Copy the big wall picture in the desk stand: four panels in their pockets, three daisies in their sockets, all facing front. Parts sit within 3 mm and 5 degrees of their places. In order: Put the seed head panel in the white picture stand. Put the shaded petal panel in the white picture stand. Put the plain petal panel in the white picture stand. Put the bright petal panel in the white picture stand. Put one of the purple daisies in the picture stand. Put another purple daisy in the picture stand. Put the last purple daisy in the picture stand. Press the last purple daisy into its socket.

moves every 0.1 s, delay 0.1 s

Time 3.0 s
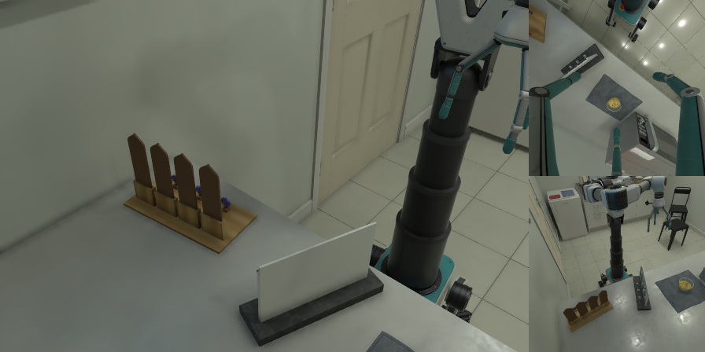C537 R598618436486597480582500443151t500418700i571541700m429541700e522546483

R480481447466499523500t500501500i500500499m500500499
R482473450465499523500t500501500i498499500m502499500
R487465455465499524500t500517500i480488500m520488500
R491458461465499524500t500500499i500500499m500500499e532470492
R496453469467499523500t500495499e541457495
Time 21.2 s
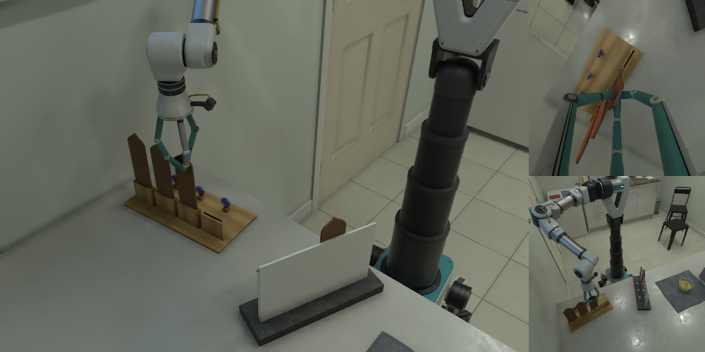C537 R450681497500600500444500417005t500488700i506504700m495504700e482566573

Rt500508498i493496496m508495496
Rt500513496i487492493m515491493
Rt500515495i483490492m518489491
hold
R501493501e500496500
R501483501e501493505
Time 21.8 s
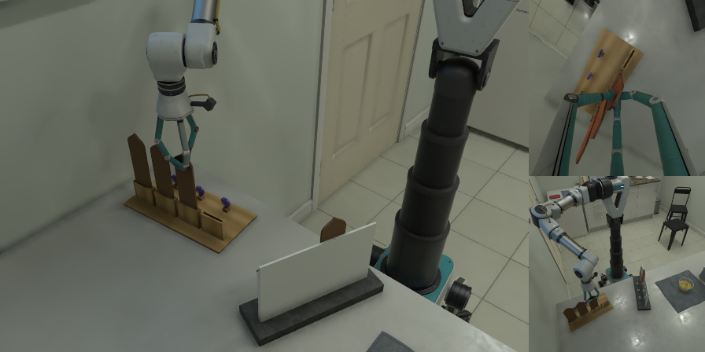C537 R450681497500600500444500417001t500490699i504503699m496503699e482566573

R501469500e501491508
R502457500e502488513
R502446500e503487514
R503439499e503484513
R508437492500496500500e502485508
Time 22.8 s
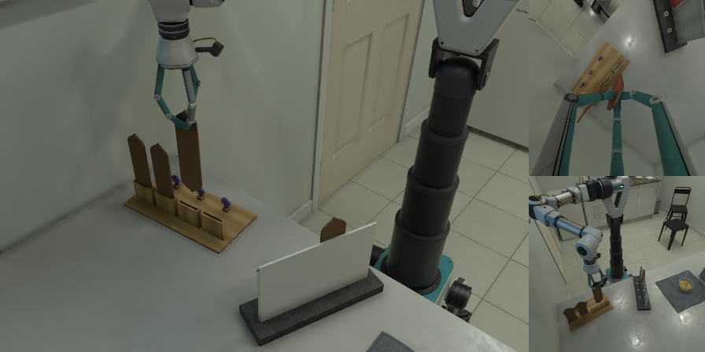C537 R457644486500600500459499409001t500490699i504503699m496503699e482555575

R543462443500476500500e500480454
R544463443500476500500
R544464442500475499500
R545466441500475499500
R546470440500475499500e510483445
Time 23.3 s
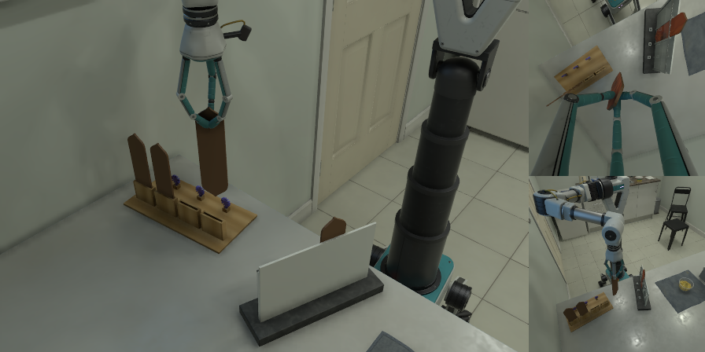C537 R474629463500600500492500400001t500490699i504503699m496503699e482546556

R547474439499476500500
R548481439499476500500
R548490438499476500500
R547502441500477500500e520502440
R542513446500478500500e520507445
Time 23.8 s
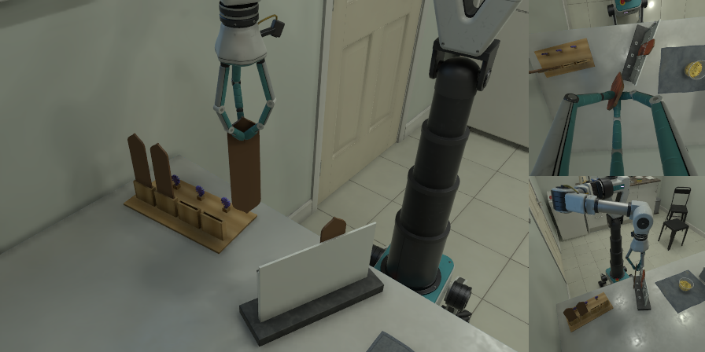C537 R492621438500600500526500403001t500490699i504503699m496503699e488541532

R535520456499483500500
R527522468499488500500
R518519479499493500500
R510513489
R505507495
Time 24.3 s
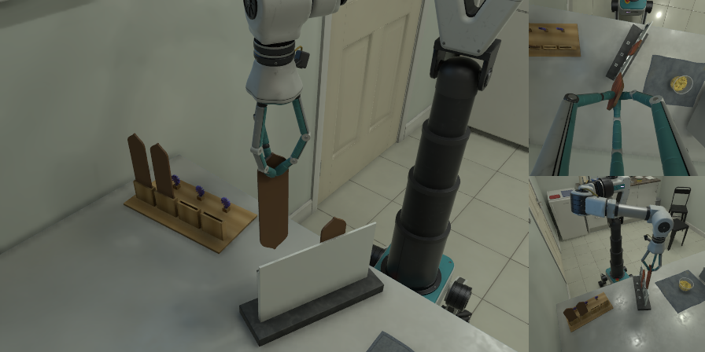C537 R504629422500600500545500411001t500490699i504503699m496503699e494545514

hold
hold
hold
hold
R501507502500500501500
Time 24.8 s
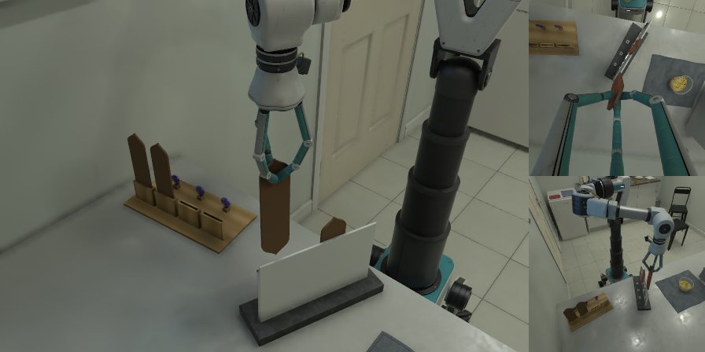C537 R504631421500600500545500411001t500490699i504503699m496503699e495546512

R501515503499501502500
R502519501
R504517497
R504516496500500500500
R504519497e502510494
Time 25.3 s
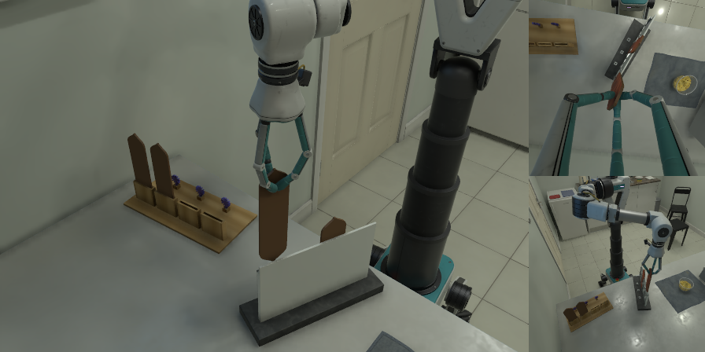C537 R504637421499600499545500411001t500490699i504503699m496503699e494548512

R502529499e501514495
R501539500e501518494
R501552501e501526493
R501561501
R501566501
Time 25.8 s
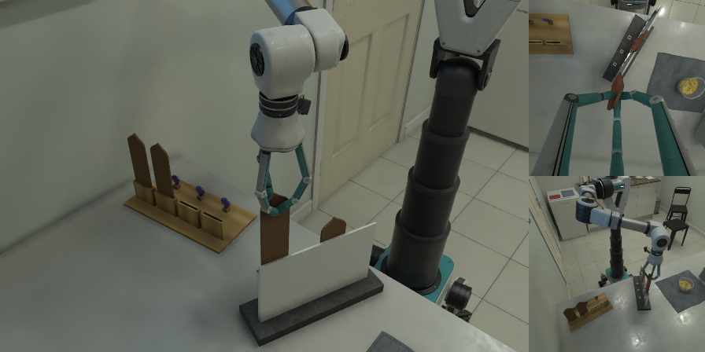C537 R505651421499600500545500411001t500490699i504503699m496503699e495554510

R502564500
R502553500e505529493
R502540500
R502524500
R502514501
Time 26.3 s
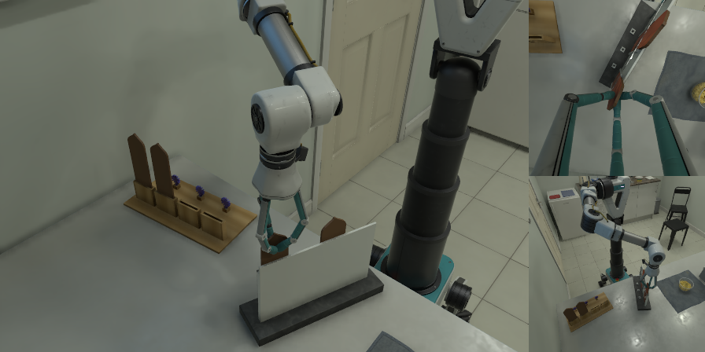C537 R505674420499600500545500411001t500490699i504503699m496503699e497567506

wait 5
R501500501
hold
hold
Rt500507498i492495497m508495497
Rt500499500i500500501m500500501
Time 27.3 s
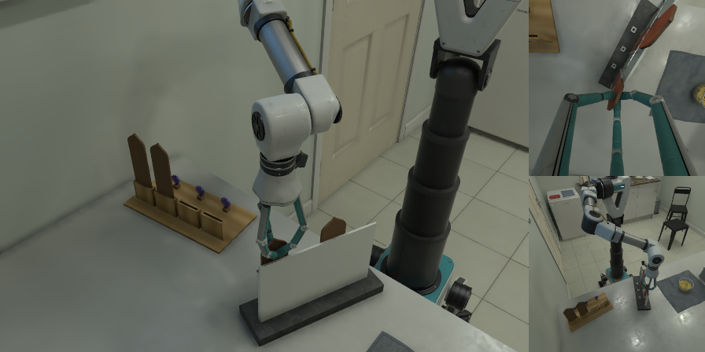C537 R505677421499600499545500411003t500489699i505504700m495504700e497569506

R502499500i501500500m499500500
R502496501t500498500i501500500m499500500
R502487500t500498500i502501499m498500499
R501475502t500498499m498501499
R496464506t500492500i510505500m489506499
R490459515500502500500t500488500i513507500m486507500
R477464530500507500500t500492501e481478532
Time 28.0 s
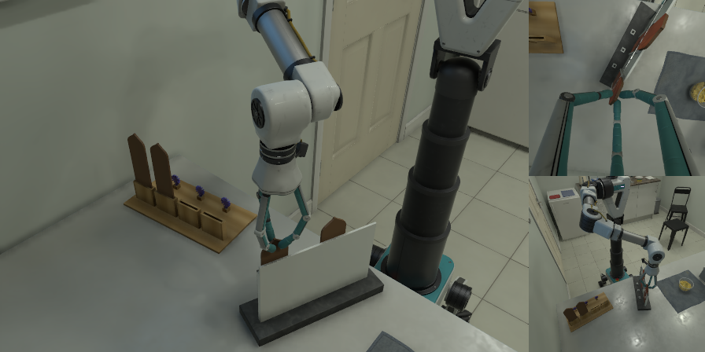C537 R504669421499600499545500411019t500482699i512508699m488508699e496566508

R466472544500513500500i506503500
R457479555500518500500m499501500
R453483560500521500500
R451486562501522500500e480490560
R451486562501522500500
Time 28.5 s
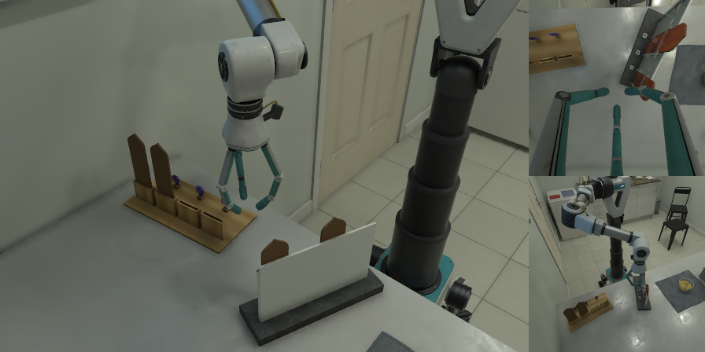C537 R489659440499600499526499403034t500476700i520512699m480512699e487559526

R452487562501522500500
R452487561501522500500
R452489562501522500500e493499556
R452490561500522500500e496499555
R452493562500522500500e498501552
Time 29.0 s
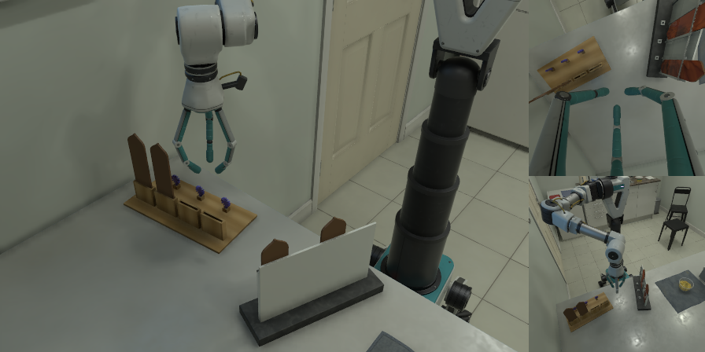C537 R468655465499600500495500400034t500476700i520512699m480512699e481556551

R452495562500522500500e501503551
R451499562500522500500
R451503562501521500500
R453508561501521500500
R455513558500521500500
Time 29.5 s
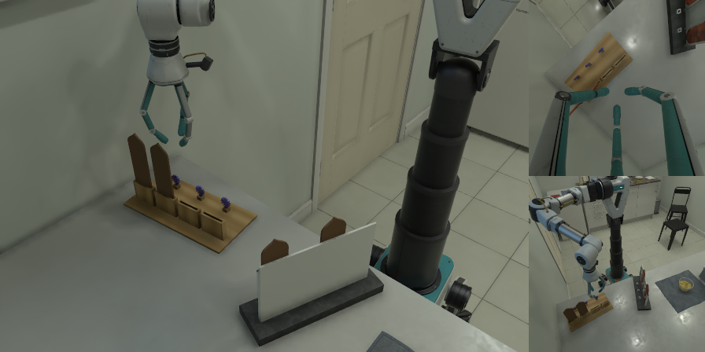C537 R448655490499600500465499406034t500476700i520512699m480512699e482557572

R461520550500519500500e504508522
R468524541500515500500
R479525528501510500500
R488522517500506501500
R496516508500503501500
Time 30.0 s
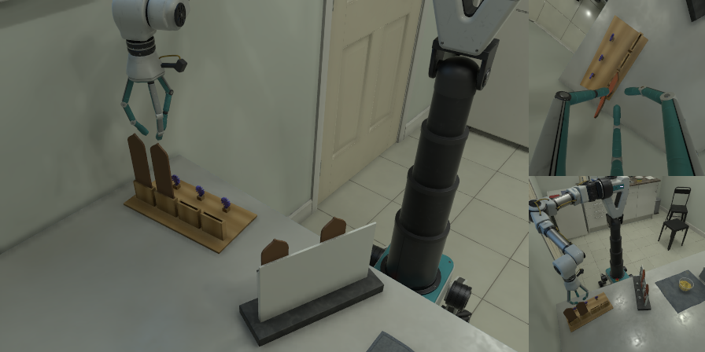C537 R434663508500600500445500416034t500476700i520512699m480512699e483561581

R499509503
hold
hold
R502499500
hold
hold
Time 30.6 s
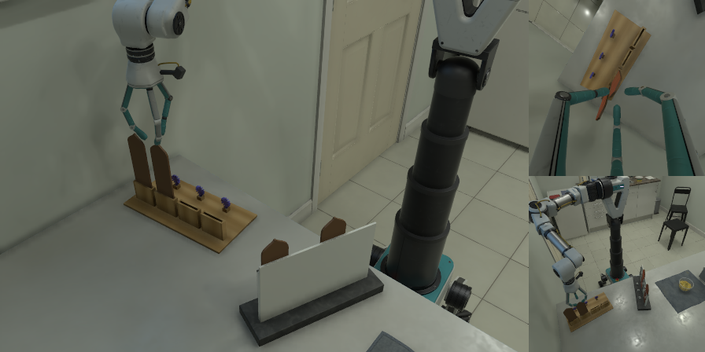C537 R433667509500600500444500417034t500476700i520512699m480512699e483562581

hold
hold
R503498500
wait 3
R502513500t500503500i499499500m502499500
R502527500t500505500i497498500m504498500
R502536501t500505500
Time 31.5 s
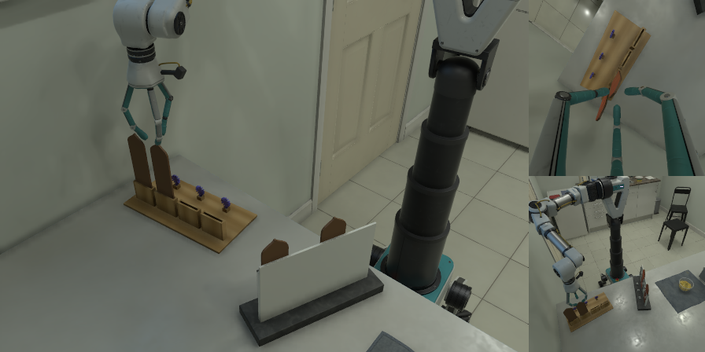C537 R433668509500600500444499417034t500477700i520512699m480512699e483562581

R502534501t500505500i497498500m504498500
R502523501500500500500t500505500i497498500m504498500
R502513500t500505500i497498500m504498500
R502505500t500505500i497498500m504498500
Rt500505500i497498500m503498500
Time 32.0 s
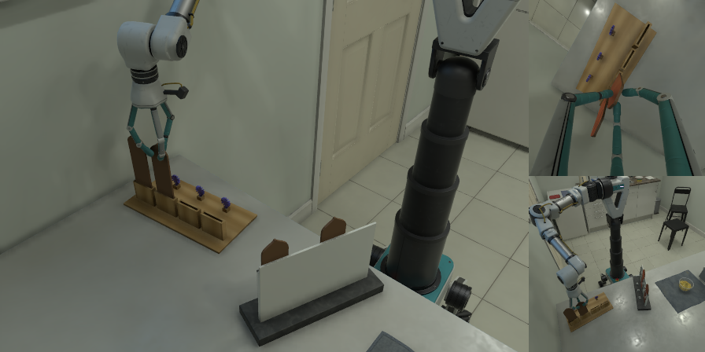C537 R433680509500600500444500417019t500486700i515509699m486508699e482566577

Rt500505500i497498500m503498500
Rt500505500i497498501m503498501
Rt500501500i497498501m504497500
Ri496498500m499500500
Rt500500499i495497499
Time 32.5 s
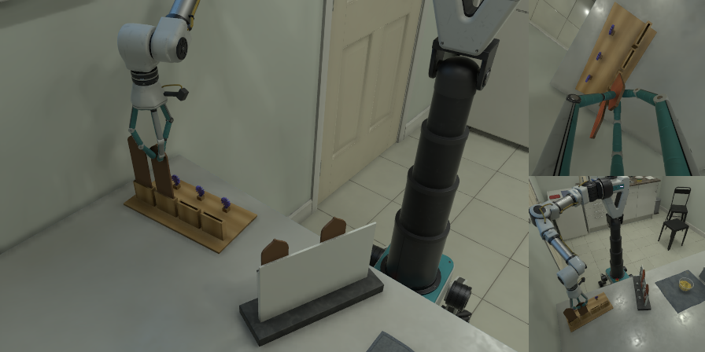C537 R433681509500600500444500417010t500491700i511507700m491506700e482567576

Ri495497499
Rt500507498i495496498m508495498
Rt500512496i490493496m515491495
Rt500516494i486490493m518489492
Rt500516494i487489493m511489494
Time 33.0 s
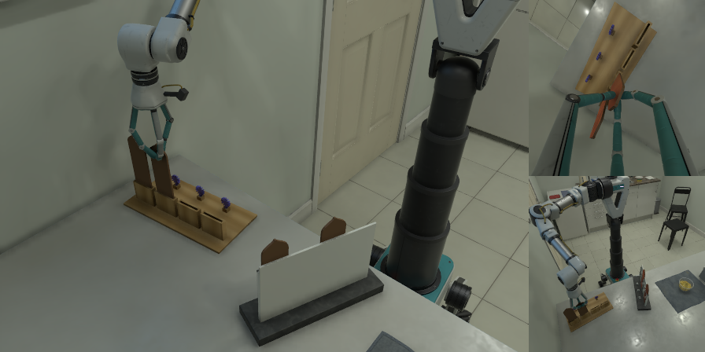C537 R433681509500600500444500417003t500492699i506505699m495505699e482567576

R502492501i487488493
R502482501t500514495i488488494e500492502
R502468500m510489495
R502454500i489487494m509488495
R506446498
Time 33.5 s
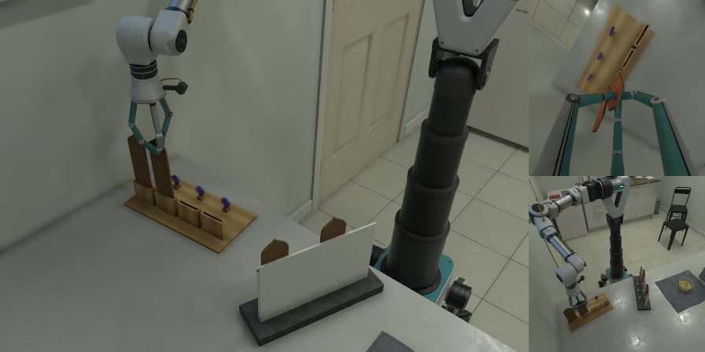C537 R433675509500600500444500417001t500492699i505505699m496505698e482565578

R513443494500499500500
R527448486501496500500
R545457476501491500500t500515494i490487494m509488495
R560464468501486500500e500491498
R568469464500483500500e499490494
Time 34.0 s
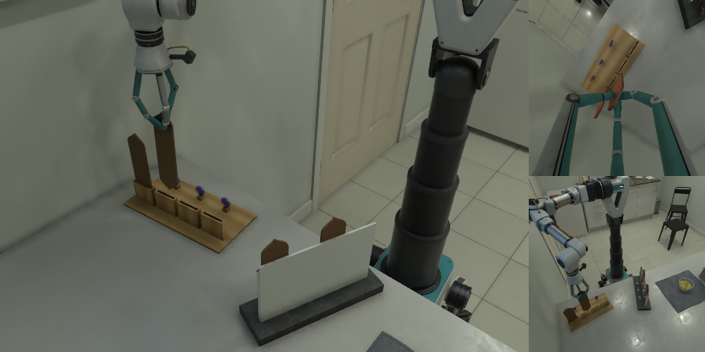C537 R442655504499600500448500414001t500491699i505504699m496504698e484560583

R571471462500481499500i491487494m507488495e498489489
R572472462500481499500e497489483
R572473462500481499500e496490478
R572473462500481499500e496488473
R571473462500481499500i492487495m506488496e497485470
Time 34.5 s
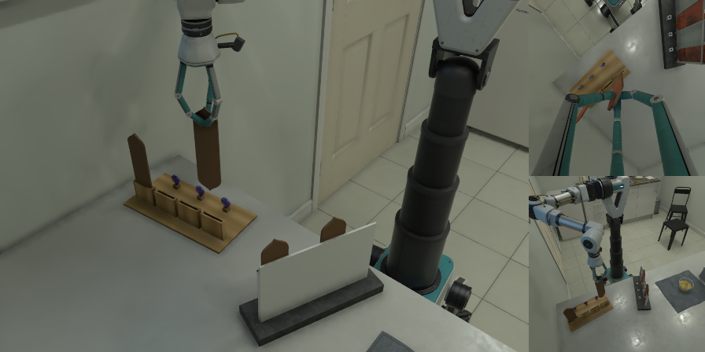C537 R470644488499600500472500404001t500491699i505503698m496503698e483555579

R571474462500480499500
R571473462500481500500
R572473462500481500500
R572474462500481500500t500517494m505488496e502481452
R572475462500481499500e505480448
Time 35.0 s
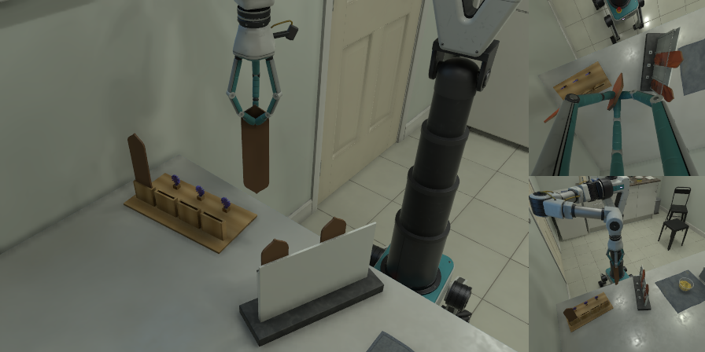C537 R498634473499600500499500400001t500490699i505503698m496503698e482549564

R572475462500481499500e508479446
R572475462500481499500e511481445
R573478462500481499500e515482442
R573483461500480499500e519485439
R571492463500481499500e521491440
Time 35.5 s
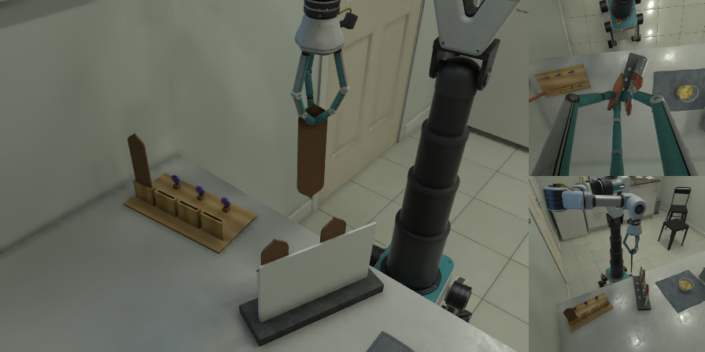C537 R526625457500600500525500403001t500491700i505503698m496503698e486540540

R565503466500483500500e522497443
R553513473500487500500e518504454
R537519481499491500500m504488497
R522519490499495499500
R510515496
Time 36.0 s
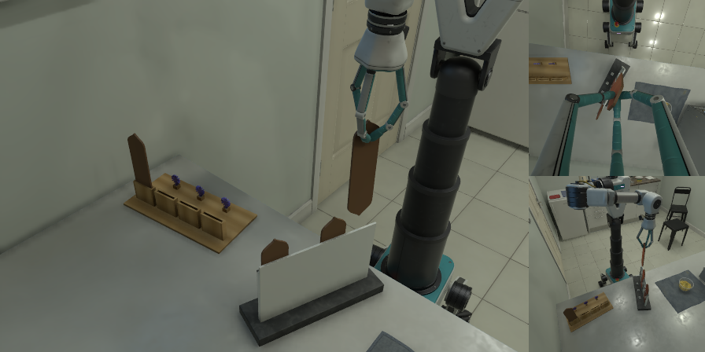C537 R548628445499600501544501410001t500490700i505503698m495503698e494538517

R504509499
hold
hold
hold
hold
R500507505499500502500
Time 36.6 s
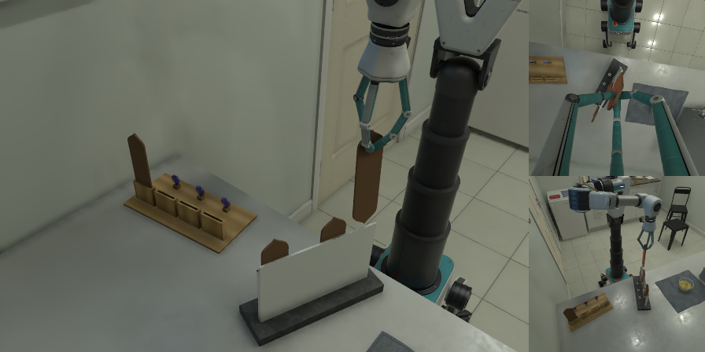C537 R549631444500600500545500411001t500490700i505503698m495503699e494541515

R498515508499500503500
R500518506
R502517499499500502500t501518493m504488496
R504516496
R504519497
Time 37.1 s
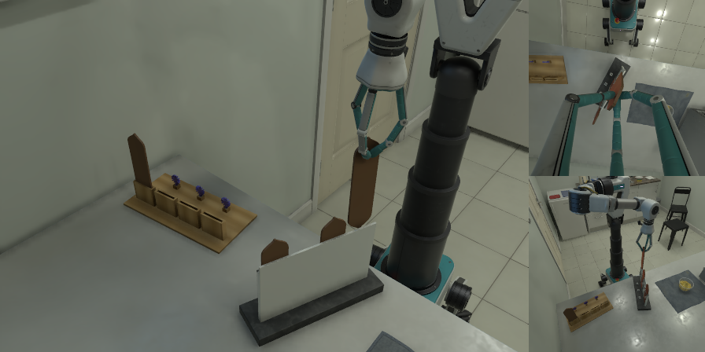C537 R549637445498600499545500411001t500490700i505503698m495503699e494543515

R502529499e500515495
R501540500e499521495
R502553499e500530492
R502562498e501535490
R503566498
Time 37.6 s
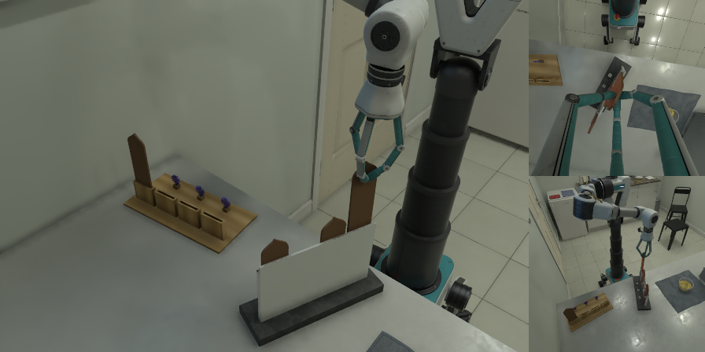C537 R549652444497600499545500411001t500490700i505503698m495503699e495550512

R503564499t500516494i486492493m514491493
R502554500
R502541500
R502525500
R502514500
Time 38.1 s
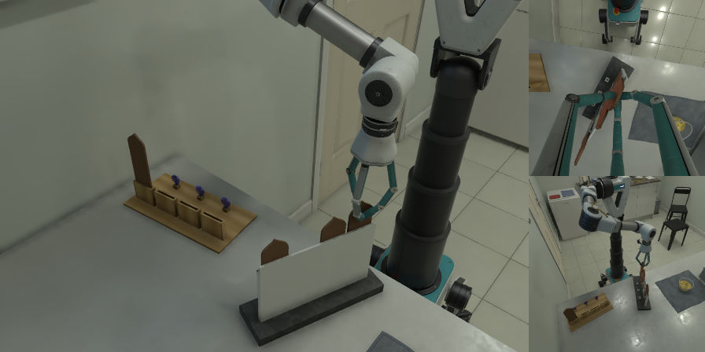C537 R549674444497600499545501411001t500491699i505504698m496504698e496564508

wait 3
Rt500508498i493495497m507494497
R501499500t500499500i500500501m500500501
R501498500i501500500m499500500
R501496500t500499500i501501500m499501500
R501487500t500499499i502501499m498501499
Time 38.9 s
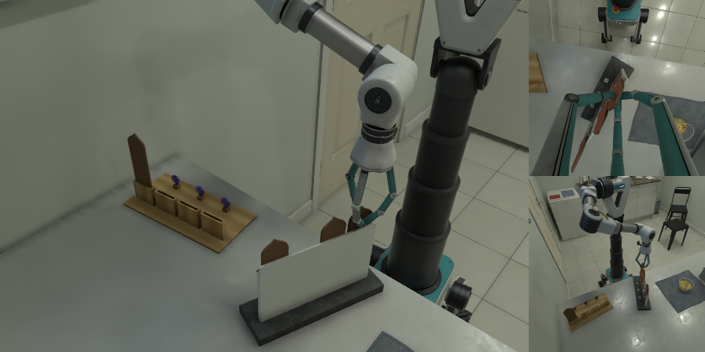C537 R550677444497600499545500411005t500489699i506505699m495505699e496567507

R501475501t500498499m498501499
R499461503t500491500i508504500m491504500
R493453506500501500500t500488501i512506501m487506501e491470516
R476455515500505500500i511505501e485469529
R458462525501510500500
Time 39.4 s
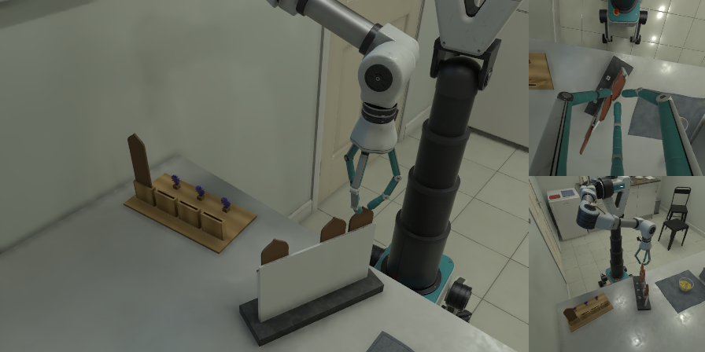C537 R548665444497600498545500411027t500479700i516511699m484511699e495561510

R443473533501514499500m498500500
R436482538501515499500
R433489540501516500500m499500500e477497569
R433492540501516500500e482496568
R433496539500517500500e487498565
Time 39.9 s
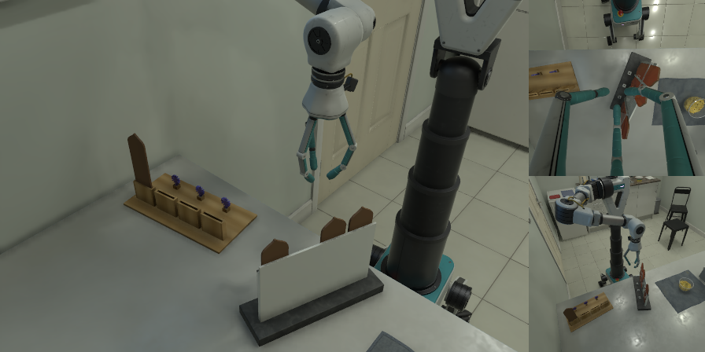C537 R524656458498600499527500404034t500477700i520512699m480512699e485554532

R434498538500517500500e490503564
R436500537500516500500e494506558
R438501536501515500500e496508554
R439503536501515500500e499506548
R437505537501515501500
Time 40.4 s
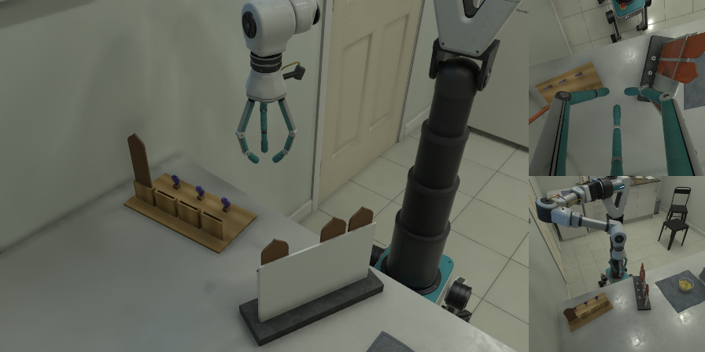C537 R498655473499600500505500400034t500477700i520512699m480512699e481555557

R435507539500516501500
R433507539500516501500
R433507540500516500500
R433507540500516500500e504507528
R433507539500516500500e504505523
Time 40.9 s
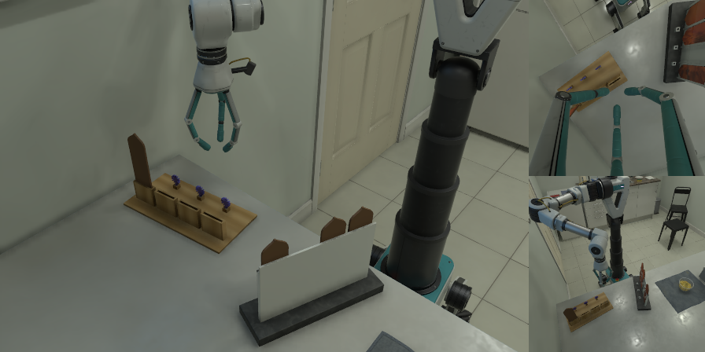C537 R471659488499600500483500401034t500477700i520512699m480512699e482558574

R433507540500517500500e504503519
R433508540500517501500e503504514
R433508540500517501500
R434508539500516501500
R435509538500516500500
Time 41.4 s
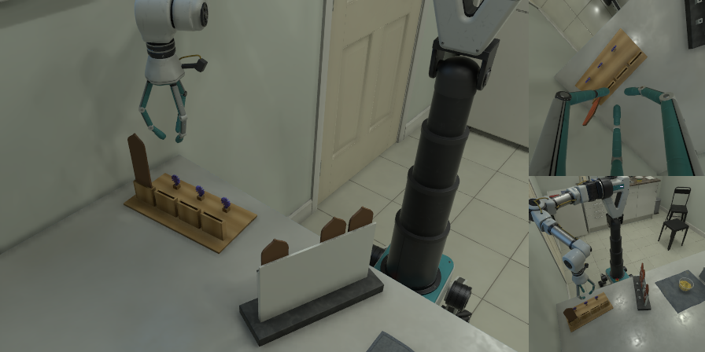C537 R443662504500600500461500408034t500477700i520512699m480512699e483560582

R440509535500514501500
R447508531500512501500
R459506525500508501500e496504484
R470505519500505501500e496503484
R482503512
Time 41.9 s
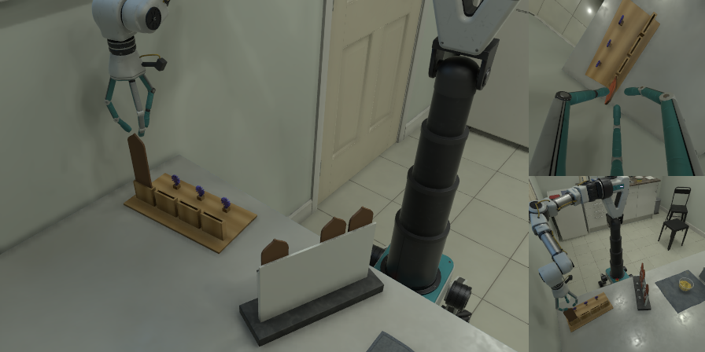C537 R420666517501600500445500416034t500477700i520512699m480512699e483562580

R491502506
hold
hold
hold
R501513502t500503500i498498500m502499500
R500528502t500505500i496497500m504497500
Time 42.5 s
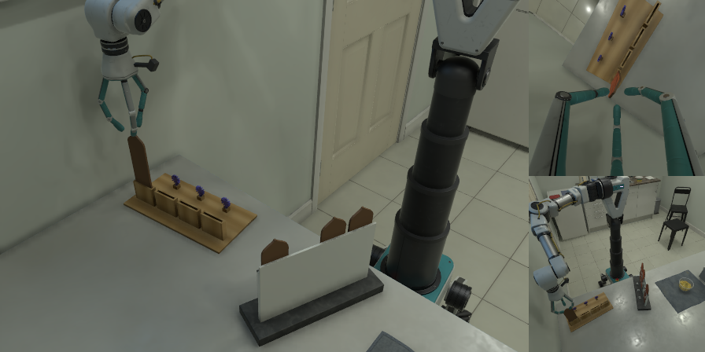C537 R416668519500600500444500417034t500477700i520512699m480512699e482562577

R500536503501501500500t500505500
R501534502t500505500i496498500m504498500
R502523501t500505500i496498500m504498500
R503513501t500505500i496498500m504498500
Rt500505500i496498500m504498500
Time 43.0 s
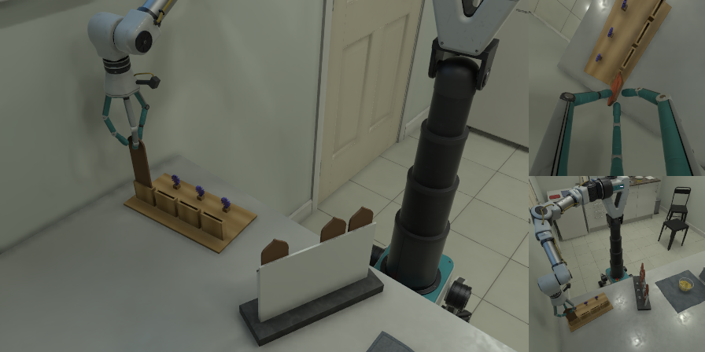C537 R416680520500600501444501417020t500484700i514508699m485509699e482567573

Rt500505500i496498500m504498500
Rt500505500i496498500m504498500
Rt500506500i496497500m504498500
Rt500500499i496497500m504497500
Ri500499500m504497500
